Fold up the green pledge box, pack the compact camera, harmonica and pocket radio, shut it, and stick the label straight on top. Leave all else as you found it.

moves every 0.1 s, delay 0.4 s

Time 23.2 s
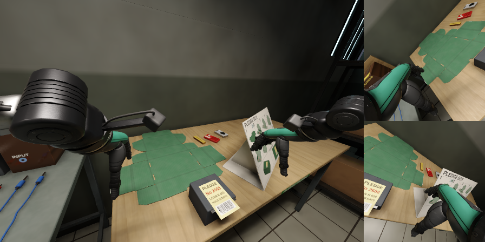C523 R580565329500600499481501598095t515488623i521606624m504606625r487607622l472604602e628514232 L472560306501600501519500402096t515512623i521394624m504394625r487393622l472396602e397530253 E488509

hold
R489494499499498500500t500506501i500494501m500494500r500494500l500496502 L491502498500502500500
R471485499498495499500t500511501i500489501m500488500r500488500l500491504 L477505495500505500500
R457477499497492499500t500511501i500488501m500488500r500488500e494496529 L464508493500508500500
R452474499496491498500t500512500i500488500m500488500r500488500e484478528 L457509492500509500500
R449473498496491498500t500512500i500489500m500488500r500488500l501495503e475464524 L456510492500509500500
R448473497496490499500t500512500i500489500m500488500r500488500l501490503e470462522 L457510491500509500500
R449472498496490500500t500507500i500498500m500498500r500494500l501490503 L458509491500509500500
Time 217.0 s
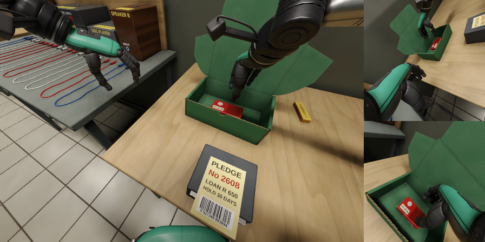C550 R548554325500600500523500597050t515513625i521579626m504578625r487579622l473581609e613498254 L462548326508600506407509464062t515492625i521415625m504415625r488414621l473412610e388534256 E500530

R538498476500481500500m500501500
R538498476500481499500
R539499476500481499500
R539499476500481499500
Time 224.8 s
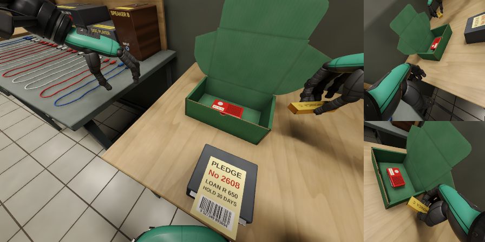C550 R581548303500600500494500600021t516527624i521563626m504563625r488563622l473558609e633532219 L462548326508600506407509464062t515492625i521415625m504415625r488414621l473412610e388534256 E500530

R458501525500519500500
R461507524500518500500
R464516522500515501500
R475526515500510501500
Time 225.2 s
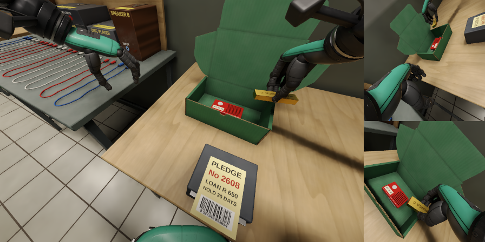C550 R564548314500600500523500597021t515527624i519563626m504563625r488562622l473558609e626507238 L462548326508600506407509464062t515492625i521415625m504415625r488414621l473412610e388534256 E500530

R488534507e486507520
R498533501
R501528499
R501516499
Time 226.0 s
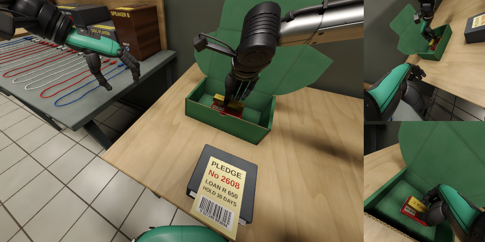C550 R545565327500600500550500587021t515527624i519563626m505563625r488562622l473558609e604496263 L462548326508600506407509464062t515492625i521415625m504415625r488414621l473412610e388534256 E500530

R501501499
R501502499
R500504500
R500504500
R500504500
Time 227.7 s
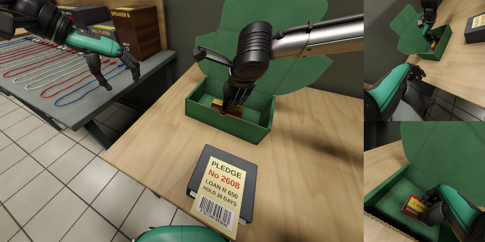C550 R545568327500600500550500587021t515526625i522562626m505563625r487563622l473558609e604497264 L462548326508600506407509464062t515492625i521415625m504415625r488414621l473412610e388534256 E500530

Rt500499500i500502500m500502500r500502500l500502500
Rt500499500i500502500m500502500r500503500l500503500
Rt500498500i500503500m500504500r500504500l500504500
Rt500494499i500510499m500509500r500509500l501510500
Ri499510499r500509500l499514500
Rt500497500m500506500l500513500
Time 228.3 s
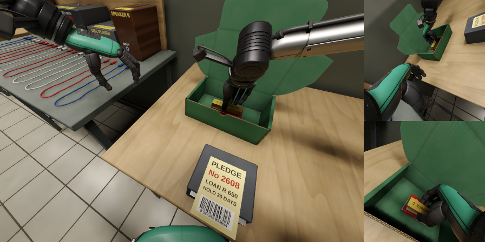C550 R545568327500600500550500587026t515523625i522564626m504565625r487565622l473560609e604497264 L462548326508600506407509464062t515492625i521415625m504415625r488414621l473412610e388534256 E500530

hold
Rt500501500
Ri499500500
Rt500501500
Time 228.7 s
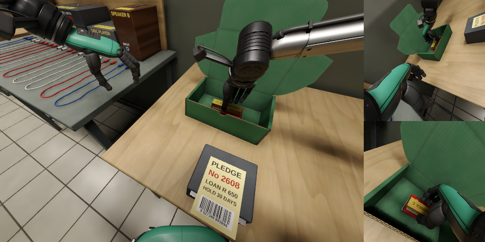C550 R545568327500600500550500587040t515518624i522573625m504573625r487574622l473572610e604497264 L462548326508600506407509464062t515492625i521415625m504415625r488414621l473412610e388534256 E500530

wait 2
R500483499500493500500
R500466499501485500500
R499457498501482500500
R498458497500481500500
R495459495500481500500
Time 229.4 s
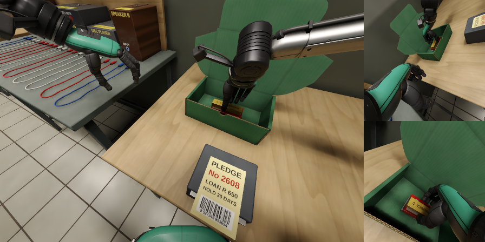C550 R545568327500600500550500587040t515519624i521575625m504575625r487575622l473577610e604497264 L462548326508600506407509464062t515492625i521415625m504415625r488414621l473412610e388534256 E500530

R492460493500481500500
R490461490501481500500e507499490
R489462489501481500500e506500492
R490465489500483500500
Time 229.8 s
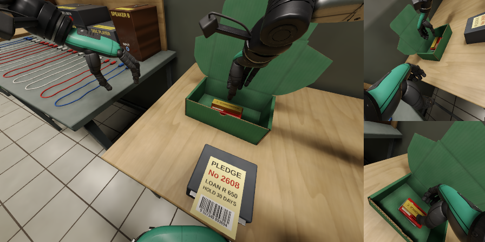C550 R544553326500600500528500596040t515519624i521575625m504575625r487575622l473577610e609495256 L462548326508600506407509464062t515492625i521415625m504415625r488414621l473412610e388534256 E500530

R491471491500486500500
R495482494500491500500
hold
hold
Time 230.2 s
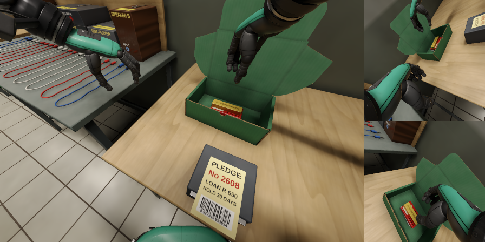C550 R540537322500600501500499600040t515519624i521575625m504575625r487575622l473577610e612494252 L462549327508600506407509464062t515492625i521415625m504415625r488414621l473412610e388534256 E500530

hold
B500500499
B499504492
B496510480
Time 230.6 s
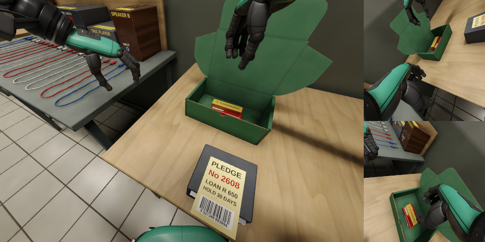C550 R538529320501600500486500599040t515519624i521575625m504575625r487575622l473577610e612493250 L462549327508600506407509464062t515492625i521415625m504415625r488414621l473412610e388534256 E500530

B493516465
B491522452
B490528440
B488532432
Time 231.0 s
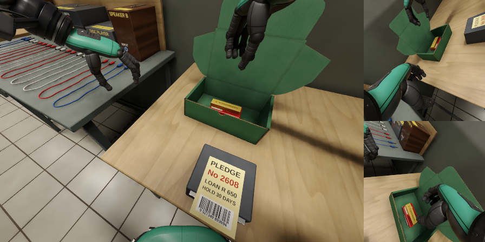C550 R538529320500600500486500599040t515519624i521575625m504575625r487575622l473577610e612493251 L462549326508600506407509464062t515492625i521415625m504415625r488414621l473412610e388534255 E500530

B487535427
B487536425
B488535426
B489532431
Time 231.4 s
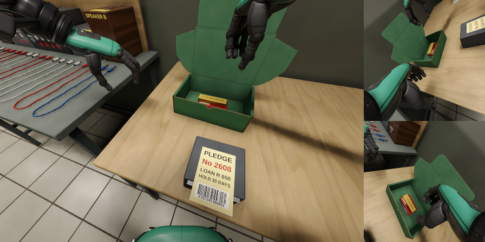C550 R538529320500600500486500599040t515519624i521575625m504575625r487575622l473577610e612493253 L462549327508600506407509464062t515492625i521415625m504415625r488414621l473412610e388534254 E500530

B490529438
B491524449
B493517462
B495510477
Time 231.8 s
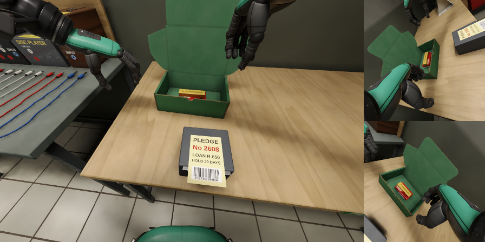C550 R538529320500600500486500599040t515519624i521575625m504575625r487575622l473577610e613493254 L462549327508600506407509464062t515492625i521415625m504415625r488414621l473412610e388534254 E500530

hold
hold
hold
hold
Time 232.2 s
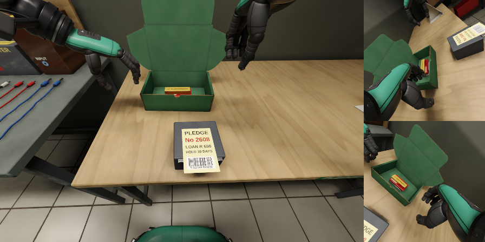C550 R538529320501600500486500599040t515519624i521575625m504575625r487575622l473577610e613493251 L462549327508600506407509464062t515492625i521415625m504415625r488414621l473412610e389534256 E500530

hold
Rt501501500i500501500
Rt521511500i501515500m499507502r500502500
Rt545531490i503538494m499531502r499515501l498506499
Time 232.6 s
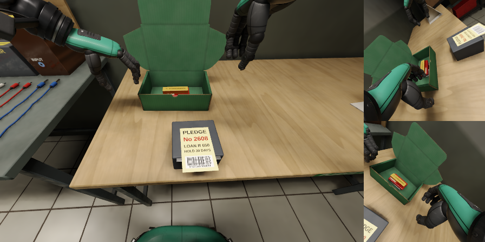C550 R538529320500600500486500599040t515519624i521575625m504575625r487575622l473577610e612493250 L462549326508600506407509464062t515492625i521415625m504415625r488414621l473412610e388534256 E500530

Rt550551473i505554482m500554494r497540496l493521495
Rt529563458i505548476m501563478r496555485l490531488
Rt500556458m501541480r497545481l491531483
Rt485536473i501512488r498529480l494523483
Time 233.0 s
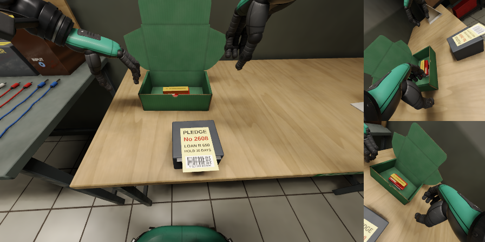C550 R538529320500600500486500599042t528524625i521584626m504579627r487577622l473577610e612493250 L462549327508600506407509464062t515492625i521415625m504415625r488414621l473412610e388534256 E500530

Rt490514489i500505494m500508493l497514488
Rt492504499i500504496m500506494r499507493l498508492
Rm500505495
R502499500t496501501
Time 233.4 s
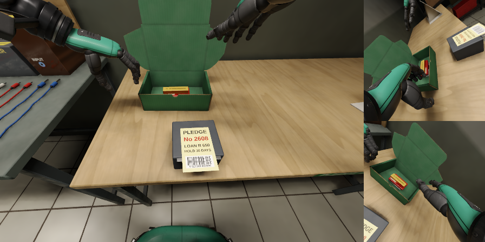C550 R538529320500600500486500599032t568595579i527639602m504646609r483635607l463612595e612493250 L462549327508600506407509464062t515492625i521415625m504415625r488414621l473412610e388534256 E500530

R505497500501501500500i500500499
R509495501501502500500i500499500
R513493501502503501500t500501499i500500499e504498491
R517491502502504501500e506498487
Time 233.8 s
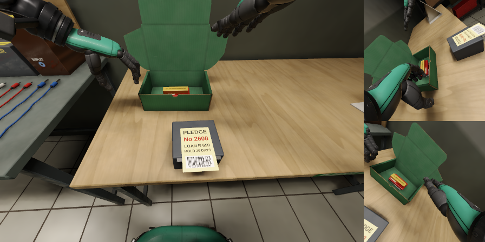C550 R538529320500600500486500599030t556603575i527644597m504653603r482645598l460623585e612493250 L462549327508600506407509464062t515492625i521415625m504415625r488414621l473412610e388534256 E500530

R521489501503505501500e508499485
R525488501503506501500e510501483
R529485500504507502500e511502480
R531485499504507503500e512505478
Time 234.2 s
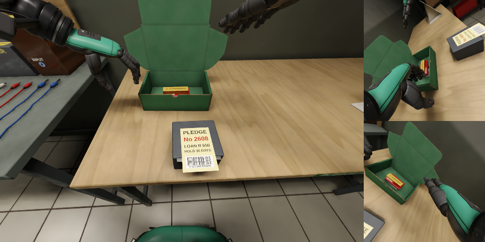C550 R542527320500600502490498599029t556604575i527643597m504653602r482645598l460623585e614493248 L462549327508600506407509464062t515492625i521415625m504415625r488414621l473412610e388534256 E500530

R533484498504507504500e513507477
R534484497504507505500e513509476
R535484495505507505500e513511475
R535485493505507506500e513515475
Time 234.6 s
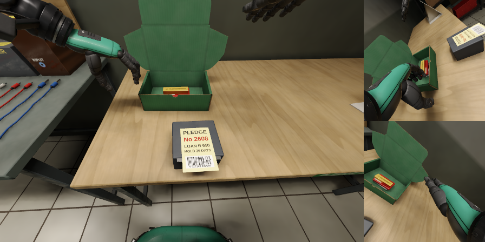C550 R553521321497600507499492600029t556604574i527643596m504653602r482645598l460623585e618494240 L462549327508600506407509464062t515492625i521415625m504415625r488414621l473412610e388534256 E500530

R534486492505506508500e513519477
R531489492505505509500e513523479
R528490492505504510500e512525482
R523492492504502510500e511528486
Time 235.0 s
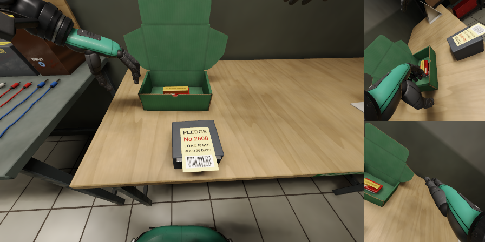C550 R567515319490598515510486599029t556604574i527643596m504653602r482645598l460623585e624498230 L462549326508600506407509464062t515492625i521415625m504415625r488414621l473412610e388534256 E500530

R518494492504501511500e509530491
R512496494504499511500e508532495
R507497496504497511500e506533501
R502499498503496511500
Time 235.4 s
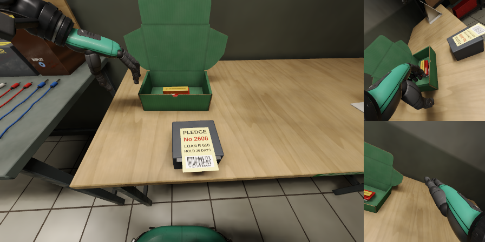C550 R579510316477595523519481596029t556604574i527643596m504653602r482645598l460623585e629508221 L462549327508600506407509464062t515492625i521415625m504415625r488414621l473412610e388534256 E500530

R498501500502496510500e502530512 Le500501500
R494503503500495509500e500528517
R489504506499494508500e497523523
R486508508496494506500e496518524
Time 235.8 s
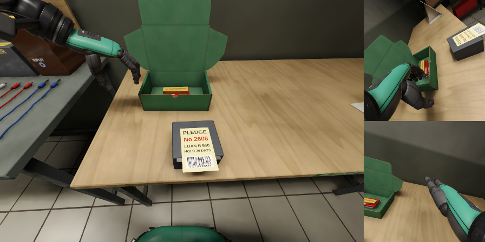C550 R582509314461588528519478596029t556604574i527643596m504653602r482645598l460623585e633522219 L462549327508600506407509464062t515492625i521415625m504415625r488414621l473412610e388534256 E500530

R483508509495495503500e494513528
R479507509494494501500e492509531
R475505509495493499500e490504532
R471503508495493497500e489499532
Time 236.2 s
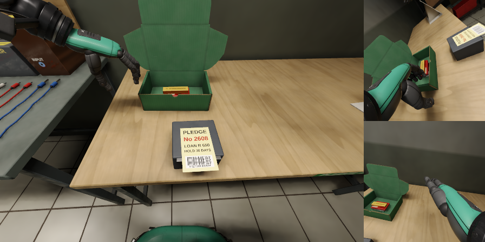C550 R578510316448582524514481597029t556604574i527643596m504653602r482645598l460623585e633533226 L462549327508600506407509464062t515492625i521415625m504415625r488414621l473412610e388534256 E500530

R468503506495493495500e488494531
R468501505496493494500e487489529
R468499504497493492500e486485527
R469498502497494490500e486482525
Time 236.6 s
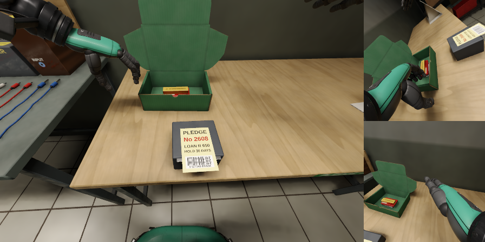C550 R569513319446584512505489599029t556604574i527643596m504653602r482645598l460623585e629537239 L462549327508600506407509464062t515492625i521415625m504415625r488414621l473412610e388534256 E500530

R470497500498495489500e485479523
R473497499499496489500e486479519
R476496499500497488500e486477516
R479497498500498488500e486478514
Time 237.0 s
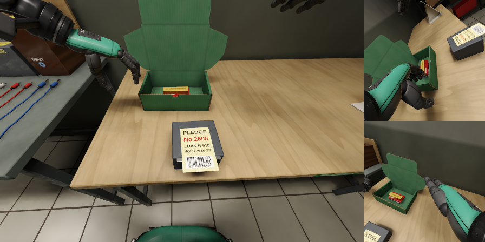C550 R556514321455589501494495600029t556604574i527643596m504653602r482645598l460623585e624533252 L462549327508600506407509464062t515492625i521415625m504415625r488414621l473412610e388534256 E500530

R482497498500499488500e486476511
R485496498500499489500e488478508
R488496498501500490500e490479505
R491497498501500490500e490483505
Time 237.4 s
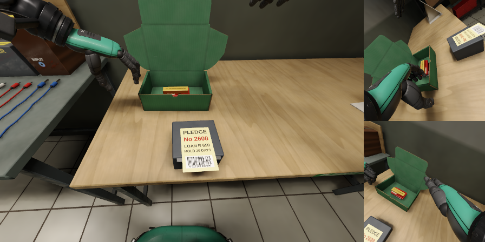C550 R545513321472596498488499599029t556604574i527643596m504653602r482645598l460623585e617524260 L462549326508600506407509464062t515492625i521415625m504415625r488414621l473412610e388534256 E500530

R493496498501501491500e491483502
R494496498501501493500e494485500
R496498499501501494500e494489501
R497498500501501495500e495492501
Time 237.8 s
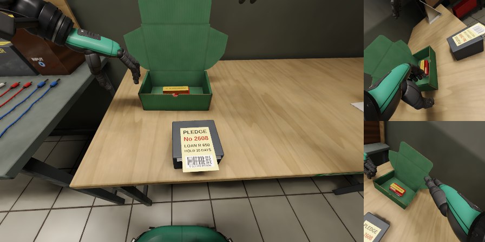C550 R540511320487599498488500599029t556604574i527643596m504653602r482645598l460623585e612514264 L462549326508600506407509464062t515492625i521415625m504415625r488414621l473412610e388534256 E500530

R498499500501500497500
hold
hold
hold
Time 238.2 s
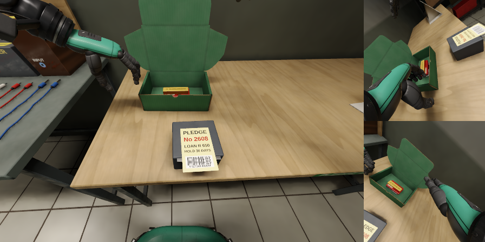C550 R539510320498600499489500599029t556604574i527643596m504653602r482645598l460623585e609508265 L462549327508600506407509464062t515492625i521415625m504415625r488414621l473412610e388534256 E500530

hold
hold
Le499495498
Le498488497
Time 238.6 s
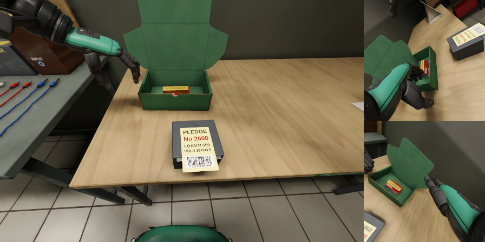C550 R538510320500600500489500599029t556604574i527643596m504653602r482645598l460623585e608506265 L462548326508600506407509464062t515492625i521415625m504415625r488414621l473412610e388534256 E500530

R500499499 Le497483495
Le497483495
Le497482494
Le497482493
Le499482495
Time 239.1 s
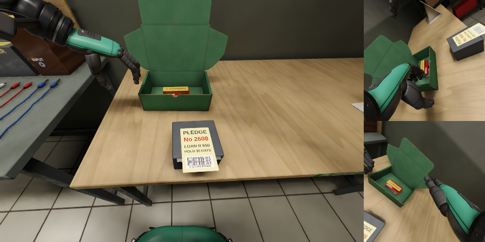C550 R538510320500600500489500599029t556604574i527643596m504653602r482645598l460623585e608507265 L463549327508600506407509464062t515492625i521415625m504415625r488414621l473412610e388532256 E500530

Le500482496
Le500483495
Re500497498 L500499500e500483495
Le502481495
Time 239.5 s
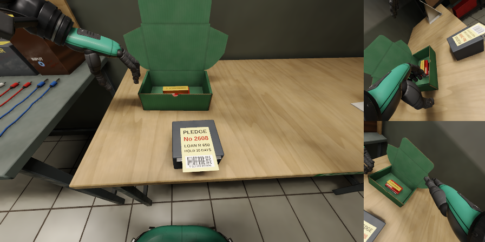C550 R538510320500600500489500599029t556604574i527643596m504653602r482645598l460623585e608506265 L463548326508600506407509464062t515492625i521415625m504415625r488414621l473412610e387524253 E500530

Le502483495
hold
hold
hold
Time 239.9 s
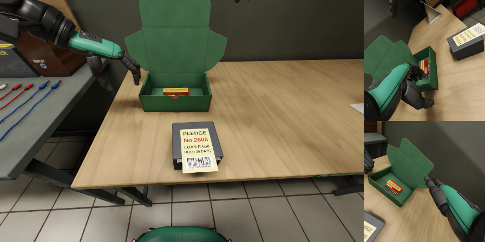C550 R538511320500600500489500599029t556604574i527643596m504653602r482645598l460623585e608506265 L463549327508600506407509464062t515492625i521415625m504415625r488414621l473412610e387518252 E500530

hold
hold
R486495504500501499500 L505502501503493498500t500498500i500503500m500503500r500503500l500501500
R472490507499502499500 L511505501506487495500t500492500i500509500m500508500r500509500l500507500
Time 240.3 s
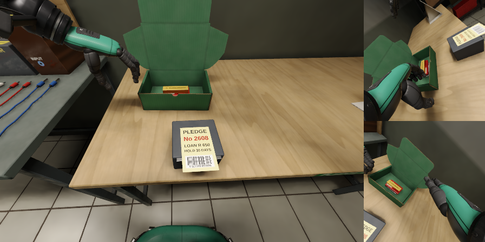C550 R538510320500600500489500599029t556604574i527643596m504653602r482645598l460623585e608506264 L463548326508600506407509464062t515492625i521415625m504415625r488414621l473412610e387512250 E500530

R463487509499502500500 L514506500507484494500t500499500i500503501m500504501r500506500
R462487510499502500500 L514506500507484494500t501488499i500506500m500502500r500506500l500506499
R463487511500502500500 L515505500507484494500t500499500i500502500m500502500r500502500l500499499
R464487512500502500500 L516505500507484494500t500496500i500506500m500505500r500504500l500503500
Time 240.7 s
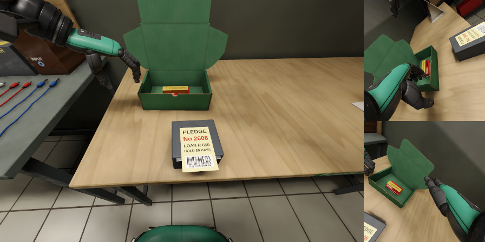C550 R534508321500600500490500600029t556604574i527643596m504653602r482645598l460623585e606505266 L464549327509599509410512458059t515491625i521416625m504417625r488416621l473413610e386513249 E500530

R466490517500502500500 L516506500507484494500t500498500l500503500
R469494524500502500500 L516506501507484494500t501487498i500506499m500502499
R477500531500502500500 L516506501507484495500t502471493i499514497m500506498
R484504535500502500500e470497506 L517506501507484495500t500498500i500501500m500501500
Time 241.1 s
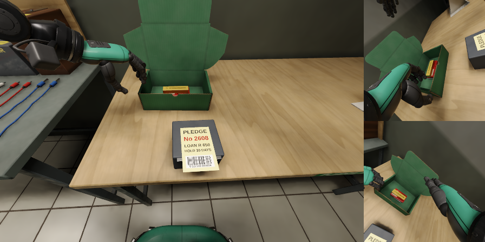C550 R519503325500600498493502600029t556604574i527643596m504653602r482645598l460623585e591498273 L470551327514597521424524440046t515483624i521423625m504421625r488423621l473419609e384514245 E500530

R489506538500502501500e472499505 L517506502507484494500t499510502i500495501
R490507538500502501500 L517505503507484494500
R491509537500502500500 L517505503507483494500
R491510535501502500500 L517505504507483494500
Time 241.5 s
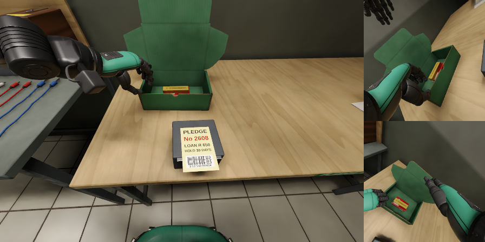C550 R507501336501600497496503600029t556604574i527643596m504653602r482645598l460623585e575495277 L477554328515593534441536427019t516465621i521434624m504427624r488425621l473423609e385513246 E500530

R493513528501502500500 L517506503507484494500
R496517519 L517506503507484495500
R499518510 L517510503507486495500
R501515502 L515516502506489496500
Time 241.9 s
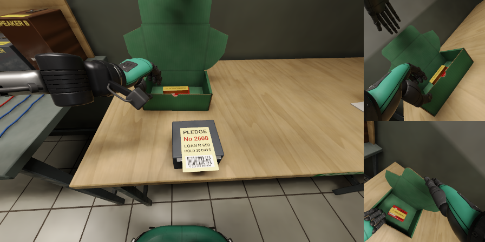C550 R503504352501600495499505600029t556604574i527643596m504653602r482645598l460623585e561495279 L484556330513588546463548420039t515480624i521426625m504426625r488425621l473423609e389514254 E500530

R501509490 L509524500503493498500e519510520
R500503481 L503527497e510510511
R500499477 L500522494e504509505
R500499477 L500515492
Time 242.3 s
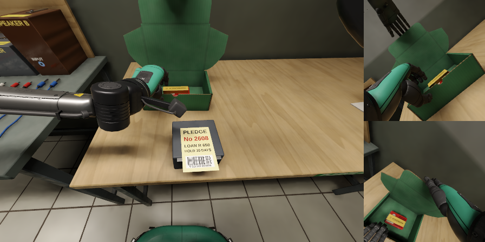C550 R501511358501600496500504600029t556604574i527643596m504653602r482645598l460623585e554498281 L491560332510582557485557420039t515480624i521426625m504426625r488425621l473423609e399516267 E500530

R500503477502500500500e521499498 L500508494
R500506477506500500500 L500503498
R500510480511500500500l500499501
R500514484515500500500
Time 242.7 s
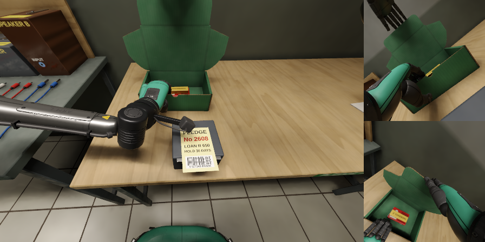C550 R501513351501600497500503600029t556604574i527643596m504653602r482645598l460623585e563500282 L493570331508581558489559420039t515480624i521426625m504426625r488425621l473423609e404520273 E500530

R500517491518500500500
R500518496518500500500l500499502
R500520499518500500500
R500521500518500500500e515507498
